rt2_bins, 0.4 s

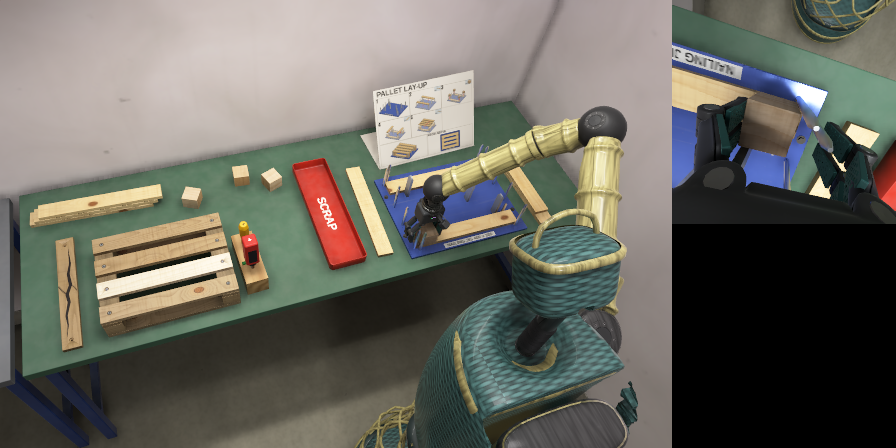R 653 -145 68, 0 -1 -100, 0 100 -1, 91. Base. Camera -227 582 1568, 53 -24 -81, -32 -94 7

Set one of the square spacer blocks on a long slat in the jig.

0 128 129 128 129 128 128 93 128 128 128
